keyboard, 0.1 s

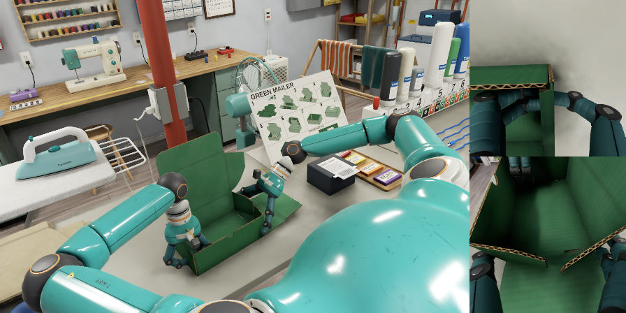R -19 644 769, -65 64 -40, -52 1 86, 126, tips 0 -81 142, 12 87 139, -12 79 143. L -177 659 615, 3 100 -5, -86 0 -51, 5, tips 0 12 127, 12 -11 129, -12 -10 128. Base. Camera 674, -5 49 87, 100 9 0

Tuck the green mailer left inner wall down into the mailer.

R> middle 0 1 0 L> a1 x5
